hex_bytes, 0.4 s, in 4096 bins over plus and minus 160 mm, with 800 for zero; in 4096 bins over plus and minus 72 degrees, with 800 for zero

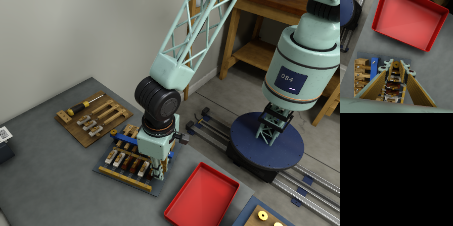R -25 716 420, 0 100 0, -37 0 -93, 23. Base. Camera 785, 1 72 70, 100 -1 0

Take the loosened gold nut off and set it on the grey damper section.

7FE80398280680280CEBC800800800
